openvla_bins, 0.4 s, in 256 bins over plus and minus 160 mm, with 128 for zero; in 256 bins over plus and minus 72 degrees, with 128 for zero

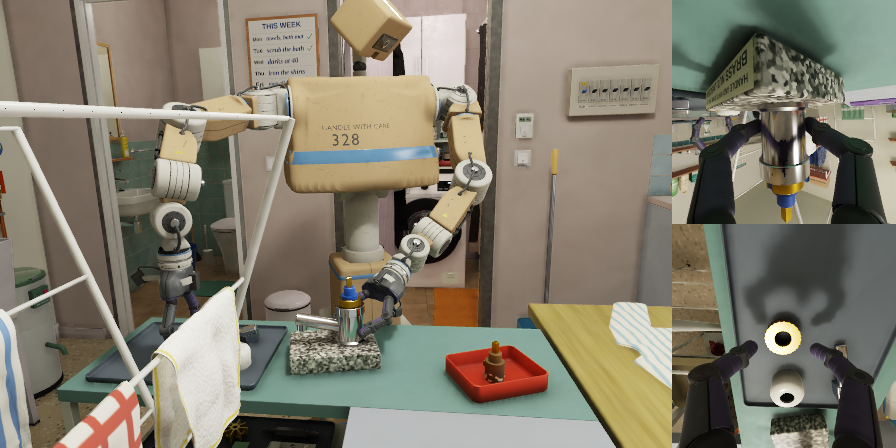R -290 221 890, 3 98 21, 14 -22 97, 62, tips 0 -39 146, 0 39 147. L 32 202 908, -59 57 -56, 74 12 -66, 44, tips 0 29 145, 0 -31 146. Base. Camera 448, -3 -98 -21

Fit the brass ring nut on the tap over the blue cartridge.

129 153 134 128 128 128 104 128 132 128 128 124 128 128 128 128 128 128 128 58 128 128 128 128 128 128 128 128 128
